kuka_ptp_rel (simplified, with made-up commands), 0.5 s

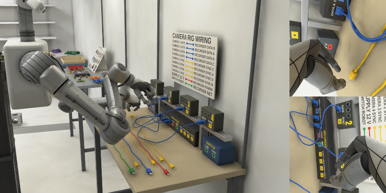R joints 42 20 -50 120 -3 -107 12, 608 -91 215, 35 -54 -76, 84 55 0, 10, tips 15 32 134, 16 69 136, 7 47 80, -11 43 71. L joints 22 24 -33 98 -17 -87 19, 647 315 52, 5 64 -77, -100 8 0, 10, tips 16 -32 134, 17 -69 135, 7 -47 81, -11 -43 71. Torso joints 821. Base. Camera 57 -1441 652, 35 90 -27, 93 -36 0

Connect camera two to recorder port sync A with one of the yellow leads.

R: PTP_REL {A1 -4.83, A2 4.64, A3 0.87, A4 1.32, A5 -3.59, A6 1.64, A7 3.33}
R: GRIP(9.7)
